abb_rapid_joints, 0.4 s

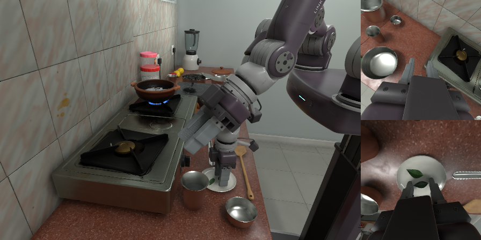R joints -48 62 32 56 0 29 32, 365 154 16, 0 0 -100, 28 -96 0, 43. L joints 24 4 40 115 1 -24 0, 457 368 281, 64 29 -71, 42 -91 1, 34. Torso joints 871. Base. Camera 415 739 511, 14 -88 -44, -99 -17 2
T_ROB_R: MoveAbsJ [-48.3,62.4,32.4,56.1,0.1,29.1,32.1], vmax, fine, tool0;
T_ROB_R: g_MoveTo 42.7;
T_ROB_L: MoveAbsJ [24.1,4.5,40.1,114.9,0.6,-24.4,0.4], vmax, fine, tool0;
T_ROB_L: g_MoveTo 33.5;
Set_torso [870.8];
Set_base [0.0,0.0,0.0];

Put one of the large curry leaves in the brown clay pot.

T_ROB_R: MoveAbsJ [-48.2,62.2,32.3,56.2,0.4,29.6,31.8], vmax, fine, tool0;
T_ROB_R: g_MoveTo 40.2;
T_ROB_L: MoveAbsJ [24.1,4.4,40.1,114.9,0.6,-24.4,0.4], vmax, fine, tool0;
Set_base [0.0,-0.1,0.0];
